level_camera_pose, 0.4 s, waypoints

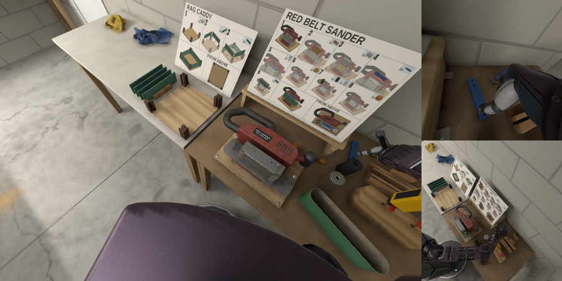R 609 565 260, -8 93 37, 98 0 20, 35, tips 12 7 105, 13 72 105, 5 36 63, -8 34 55, -19 33 49. Base. Head 19 61. Camera 627, 0 88 48, 100 0 0
R652641315492593537598500520035t500500500i500500500m500500500r500500500l500500500 B500500500 E500500

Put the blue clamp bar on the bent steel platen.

R653645317493593537598500520035m500500499
